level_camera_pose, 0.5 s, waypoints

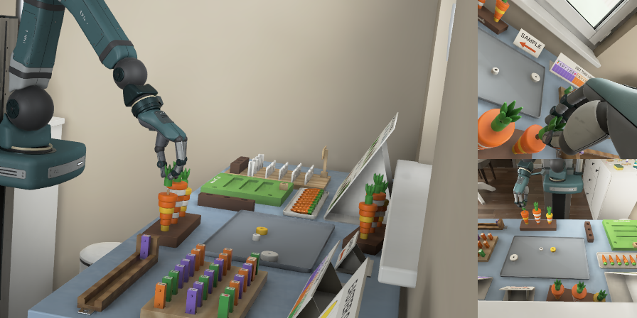R -118 359 1715, 5 100 -4, 80 -6 -60, 9, tips 15 34 124, 24 57 126, 6 59 126. Base. Camera 515, 2 18 98, 100 -10 0
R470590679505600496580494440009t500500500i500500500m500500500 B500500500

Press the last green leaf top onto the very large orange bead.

R471591678505600497580494440000t500503499i500499500m500497499
